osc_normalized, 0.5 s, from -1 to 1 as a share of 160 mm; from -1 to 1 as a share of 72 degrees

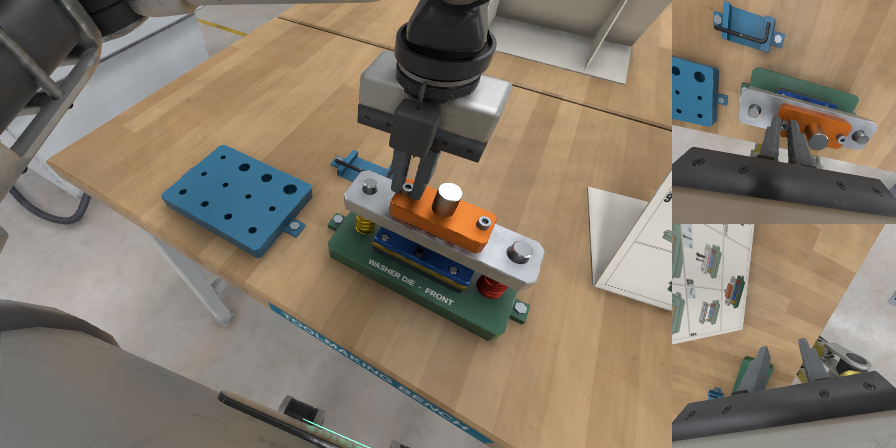R 280 -300 217, 1 0 -100, -91 -42 -1, 41. L 364 34 142, 0 -1 -100, -15 -99 1, 12. Base. Head 20 54. Camera 108 25 405, 55 20 -81, 34 -94 0

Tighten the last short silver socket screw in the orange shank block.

[0.000, 0.000, 0.000, 0.000, 0.000, 0.000, 0.26, 0.001, -0.002, -0.002, 0.000, -0.007, -0.790, 1.00, 0.000, 0.000, 0.000, 0.000, 0.000]
